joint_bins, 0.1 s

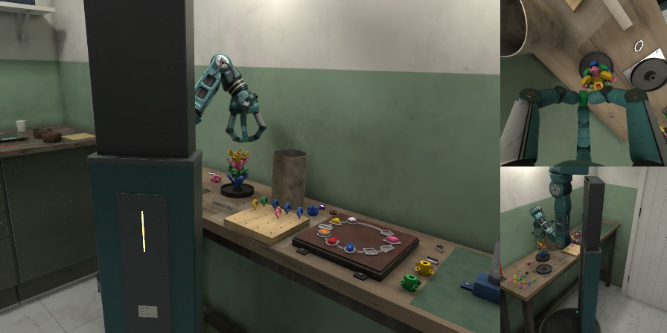R joints 36 -8 143 -46 -111 -131, 215 -204 1020, 1 -9 -100, 35 93 -8, 14, tips 0 -16 137, 13 8 137, -12 7 136. Torso joints 791. Base. Camera -918 -278 1254, 96 5 -27, 6 -100 3

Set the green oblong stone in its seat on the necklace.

154 132 126 130 128 126 0 128 128 128 128 128 128 129 128 128 128 128 128 128
